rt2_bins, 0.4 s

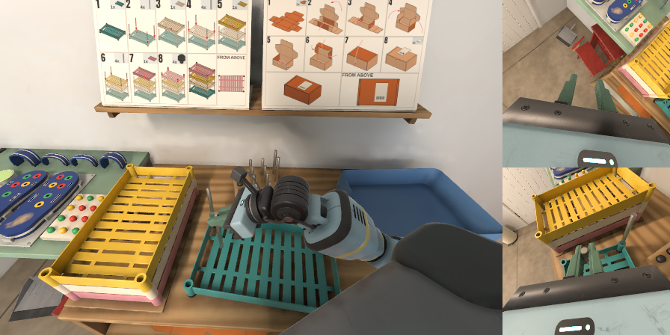R 476 -100 207, 55 61 -58, 74 -67 -1, 11. L 368 493 334, 61 5 -79, 8 -100 0, 35. Base. Head -27 40. Camera 159 -39 631, 68 -35 -64, -45 -89 0

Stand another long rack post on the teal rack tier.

0 113 164 128 128 128 139 254 128 128 128 128 128 128 174 128 128 128 128 128
